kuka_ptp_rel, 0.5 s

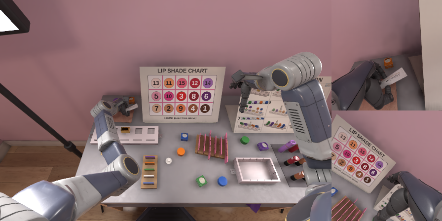R joints 56 54 -55 111 41 -97 25, 494 -266 306, 0 0 -100, 100 0 0, 96, tips 15 -12 123, 21 106 124, 4 106 125, -13 107 122, -28 104 102. L joints -21 36 57 57 2 -48 -15, 637 213 30, 12 -38 -92, -95 -30 0, 9, tips 17 -30 107, 18 -64 108, 6 -44 67, -10 -41 59, -22 -41 54. Torso joints 677. Base. Head 0 53. Camera 108 -1 730, 60 0 -80, 0 -100 0

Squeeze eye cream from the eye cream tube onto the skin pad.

L: PTP_REL {A1 2.78, A2 -0.63, A3 1.57, A4 -1.19, A5 10.62, A6 -2.16, A7 -5.84}
L: GRIP(0.0)
L: SET_thumb({thumb_x -0.1, thumb_y -1.4, thumb_z -1.0})
L: SET_index({index_x 1.0, index_y 2.0, index_z -1.0})
L: SET_middle({middle_x 0.0, middle_y 0.1, middle_z -1.0})
L: SET_little({little_x -0.5, little_y 0.0, little_z -1.0})
